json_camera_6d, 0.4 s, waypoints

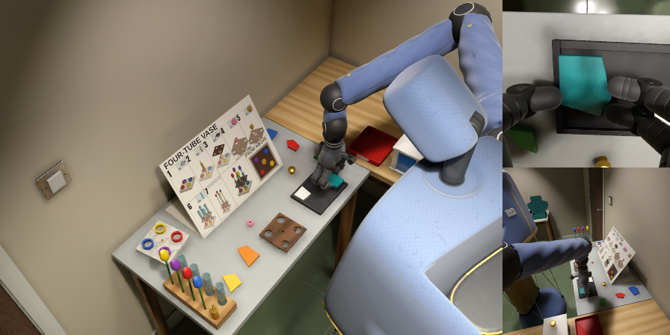R 276 39 1845, 5 66 75, -66 59 -47, 43, tips 0 -35 159, 15 29 160, -15 30 160. Base. Camera 1460, -5 -66 -75
{"arm": {"position": [0.276, 0.039, 1.845], "rotation": [0.751, 0.469, -0.465, -0.658, 0.588, -0.470], "gripper": 0.043, "thumb": [0.000, -0.035, 0.159], "index": [0.015, 0.029, 0.160], "middle": [-0.015, 0.030, 0.160]}, "base": [0.000, 0.000, 0.000]}

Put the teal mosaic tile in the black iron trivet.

{"arm": {"position": [0.279, 0.042, 1.849], "rotation": [0.743, 0.471, -0.475, -0.667, 0.582, -0.466], "gripper": 0.028, "thumb": [0.000, -0.027, 0.156], "index": [0.015, 0.023, 0.157], "middle": [-0.015, 0.023, 0.158]}, "base": [0.000, 0.000, 0.000]}
